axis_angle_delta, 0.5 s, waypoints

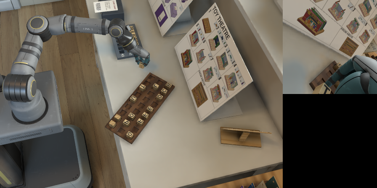R 568 91 67, 3 -6 -100, 79 -61 6, 9, tips 13 22 105, 13 52 105, 6 36 54. Base. Camera 290 -796 1255, 16 52 -84, 97 -26 3

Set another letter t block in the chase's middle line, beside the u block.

position: -1.5 14.1 0.0; rotation: -0.29 -0.08 0.95 21.4; gripper: 0.0; thumb: 0.1 1.1 -0.3; index: 0.2 -1.1 -0.3; middle: 0.0 0.0 0.0
base: 0.0 0.0 0.0
